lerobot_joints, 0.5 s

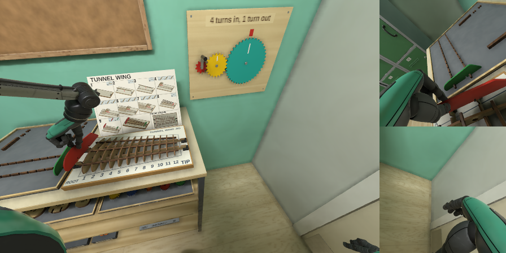R joints 87 110 -129 121 -164 17 -118, 301 -433 711, 0 0 -100, 100 0 0, 96, tips 15 -12 123, 21 106 124, 4 106 125, -13 107 122, -28 104 102. L joints -6 123 -6 109 90 -95 138, 347 531 954, -13 6 -99, 48 -87 -11, 0, tips 15 -40 125, 16 -54 126, 6 -45 64, -10 -43 57, -22 -41 52. Torso joints 225. Base. Head 15 30. Camera 152 24 1287, 75 23 -62, 26 -96 -4
{"right_j1.pos": 87.3, "right_j2.pos": 110.4, "right_j3.pos": -128.7, "right_j4.pos": 121.4, "right_j5.pos": -163.9, "right_j6.pos": 17.0, "right_j7.pos": -118.1, "right_grip.pos": 100, "right_thumb_x.pos": 15.0, "right_thumb_y.pos": -12.1, "right_thumb_z.pos": 123.0, "right_index_x.pos": 21.1, "right_index_y.pos": 105.7, "right_index_z.pos": 124.2, "right_middle_x.pos": 4.0, "right_middle_y.pos": 106.3, "right_middle_z.pos": 125.3, "right_ring_x.pos": -12.5, "right_ring_y.pos": 106.7, "right_ring_z.pos": 121.6, "right_little_x.pos": -28.1, "right_little_y.pos": 104.4, "right_little_z.pos": 102.2, "left_j1.pos": -6.1, "left_j2.pos": 123.2, "left_j3.pos": -6.5, "left_j4.pos": 108.7, "left_j5.pos": 89.6, "left_j6.pos": -95.4, "left_j7.pos": 137.7, "left_grip.pos": 0, "left_thumb_x.pos": 15.4, "left_thumb_y.pos": -40.0, "left_thumb_z.pos": 124.5, "left_index_x.pos": 16.4, "left_index_y.pos": -54.4, "left_index_z.pos": 125.8, "left_middle_x.pos": 6.4, "left_middle_y.pos": -44.8, "left_middle_z.pos": 64.2, "left_ring_x.pos": -9.6, "left_ring_y.pos": -42.5, "left_ring_z.pos": 57.1, "left_little_x.pos": -21.7, "left_little_y.pos": -40.9, "left_little_z.pos": 52.0, "t1.pos": 224.9, "forward.pos": 0.0, "left.pos": 0.0, "turn_left.pos": 0.0, "pan.pos": 15.5, "tilt.pos": 30.4}

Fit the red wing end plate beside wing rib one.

{"right_j1.pos": 87.3, "right_j2.pos": 110.4, "right_j3.pos": -128.7, "right_j4.pos": 121.4, "right_j5.pos": -163.9, "right_j6.pos": 17.0, "right_j7.pos": -118.1, "right_grip.pos": 100, "right_thumb_x.pos": 14.9, "right_thumb_y.pos": -12.0, "right_thumb_z.pos": 123.1, "right_index_x.pos": 21.1, "right_index_y.pos": 105.6, "right_index_z.pos": 124.3, "right_middle_x.pos": 3.9, "right_middle_y.pos": 106.3, "right_middle_z.pos": 125.3, "right_ring_x.pos": -12.6, "right_ring_y.pos": 106.7, "right_ring_z.pos": 121.6, "right_little_x.pos": -28.2, "right_little_y.pos": 104.3, "right_little_z.pos": 102.2, "left_j1.pos": -6.4, "left_j2.pos": 123.0, "left_j3.pos": -6.4, "left_j4.pos": 108.7, "left_j5.pos": 89.5, "left_j6.pos": -95.2, "left_j7.pos": 137.9, "left_grip.pos": 0, "left_thumb_x.pos": 17.0, "left_thumb_y.pos": -48.3, "left_thumb_z.pos": 121.8, "left_index_x.pos": 18.1, "left_index_y.pos": -45.6, "left_index_z.pos": 122.8, "left_middle_x.pos": 6.4, "left_middle_y.pos": -44.3, "left_middle_z.pos": 64.5, "left_ring_x.pos": -9.7, "left_ring_y.pos": -41.8, "left_ring_z.pos": 57.3, "left_little_x.pos": -21.4, "left_little_y.pos": -40.7, "left_little_z.pos": 52.5, "t1.pos": 224.9, "forward.pos": 0.0, "left.pos": 0.0, "turn_left.pos": 0.0, "pan.pos": 15.4, "tilt.pos": 30.4}
